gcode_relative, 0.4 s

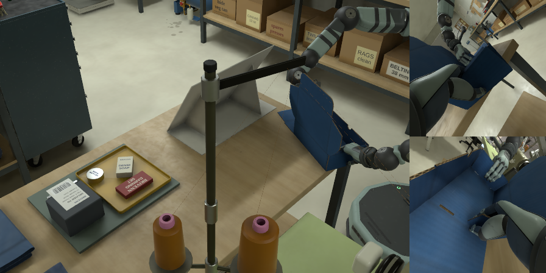R 568 -102 833, -6 2 -100, 12 99 1, 0, tips 12 33 103, 17 42 103, 3 44 103, -11 46 101. L 533 118 841, 6 -33 -94, -13 94 -33, 11, tips 13 -36 104, 17 -60 104, 3 -60 105, -10 -63 102. Base. Camera 1306 1029 1808, -23 -76 -61, -96 30 -1

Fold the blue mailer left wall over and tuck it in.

T1 G91 G1 X-0.3 Y-0.2 Z-1.5
T2 G91 G1 X0.0 Y-0.2 Z-3.5 A0.0 B0.0 C0.0 S0.0
T2 M100 (thumb) -5.6 35.2 22.1
T2 M100 (index) 0.3 -6.8 1.0
T2 M100 (middle) -0.2 -9.2 3.0
T2 M100 (ring) 0.0 -4.4 -0.2
